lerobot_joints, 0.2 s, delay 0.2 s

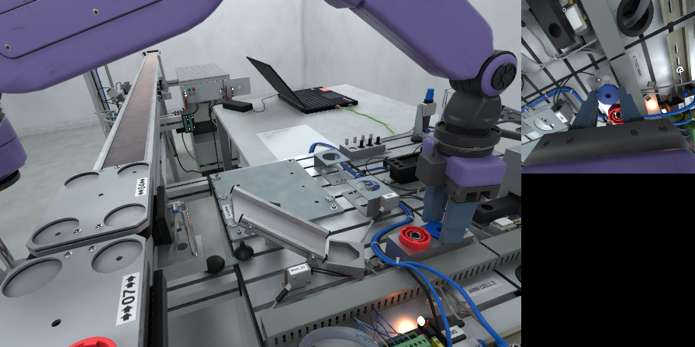R joints 16 -13 70 55 0 55 -168, 646 -67 52, 0 0 -100, -26 -97 0, 38. Camera 311 -328 348, 22 85 -48, 95 -29 -8
{"j1.pos": 15.9, "j2.pos": -12.5, "j3.pos": 70.2, "j4.pos": 54.8, "j5.pos": -0.1, "j6.pos": 55.0, "j7.pos": -168.4, "grip.pos": 40}

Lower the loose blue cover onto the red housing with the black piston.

{"j1.pos": 15.5, "j2.pos": -12.1, "j3.pos": 67.2, "j4.pos": 57.9, "j5.pos": -0.1, "j6.pos": 54.9, "j7.pos": -160.6, "grip.pos": 32}
